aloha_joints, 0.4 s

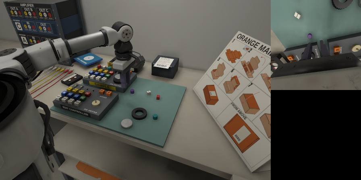R joints -65 88 86 93 92 94 56, 758 177 51, -1 0 -100, -99 -11 1, 28. Torso joints 583. Base. Camera 227 -218 470, 69 45 -57, 52 -85 -4
[-1.134, 1.537, 1.508, 1.616, 1.600, 1.640, 0.977, 0.25, 0.583, 0.000, 0.000, 0.000]

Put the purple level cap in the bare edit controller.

[-1.063, 1.510, 1.540, 1.549, 1.634, 1.599, 0.973, 0.25, 0.583, 0.000, 0.000, 0.000]
